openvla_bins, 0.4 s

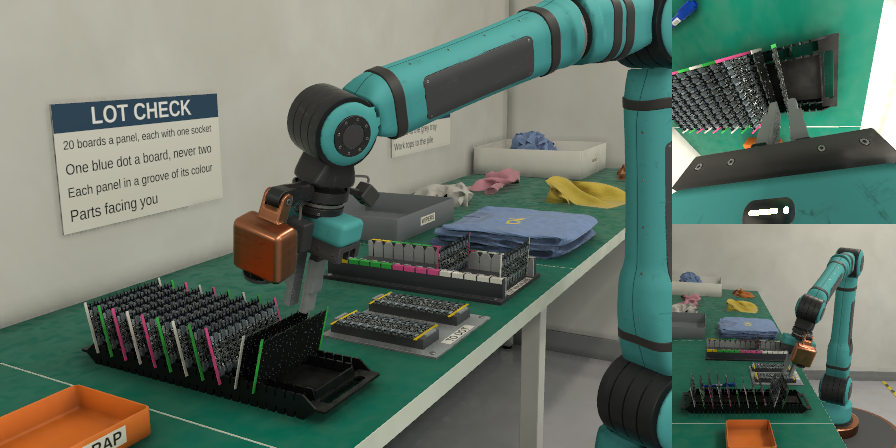R -45 94 951, -18 93 32, 82 32 -46, 14. Camera 407, -3 -98 -20

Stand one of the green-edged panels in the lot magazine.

124 154 137 128 128 128 31
